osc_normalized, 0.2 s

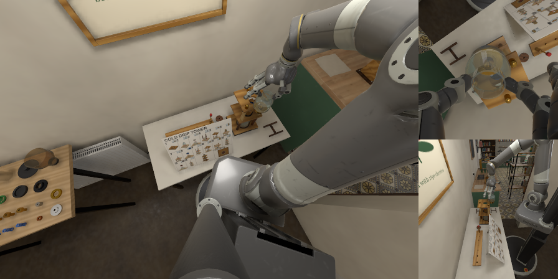R 498 33 449, 1 0 -100, -8 100 0, 47, tips 0 -36 175, 30 98 175, 0 34 177, -30 102 174. Base. Head 17 69. Camera -8 173 996, 35 10 -93, 29 -96 0

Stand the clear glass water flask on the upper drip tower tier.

[0.221, 0.140, 0.028, -0.009, 0.010, -0.156, 0.58, 0.000, 0.000, 0.000, 0.000, 0.000, 0.000, 0.000, 0.000, 0.000, 0.000, 0.000, 0.000, 0.000, 0.000, 0.000, 0.000, 0.000]
